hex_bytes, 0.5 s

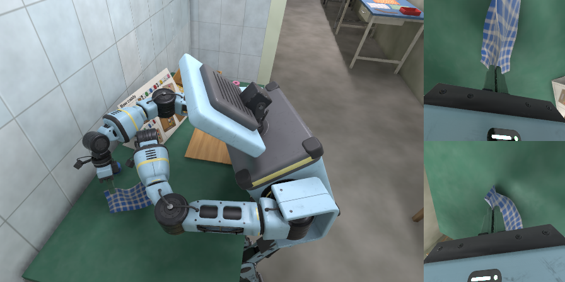R -363 800 563, 13 95 -29, -37 32 87, 2. L -210 811 637, 2 100 -6, -43 6 90, 2. Base. Camera 912, 2 68 73, 100 -3 0

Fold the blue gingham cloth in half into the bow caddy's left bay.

79C68D6FA81F7ED7E0FFF79E67B61F8CA812823FFF800800800
